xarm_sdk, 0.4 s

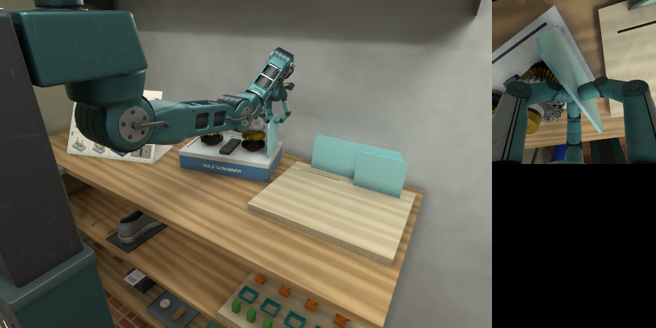R 711 39 995, 2 2 -100, -70 -71 -3, 1, tips 0 -6 135, 12 7 136, -6 3 135. Base. Camera -215 -488 1366, 73 51 -45, 57 -82 0
arm.set_servo_cartesian([711.0, 38.7, 994.9, -178.4, -0.2, -44.5])
arm.set_gripper_position(7)
arm.move_thumb(0.0, -6.3, 134.9)
arm.move_index(11.9, 6.9, 135.6)
arm.move_middle(-5.8, 3.4, 135.0)
base.move(0.0, 0.0, 0.0)

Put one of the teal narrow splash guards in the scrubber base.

arm.set_servo_cartesian([715.2, 39.2, 987.3, -178.8, -0.1, -44.5])
arm.set_gripper_position(0)
arm.move_thumb(0.0, 3.8, 126.4)
arm.move_index(-4.1, -2.6, 122.3)
arm.move_middle(8.9, -5.2, 121.7)
base.move(0.2, 0.0, 0.0)
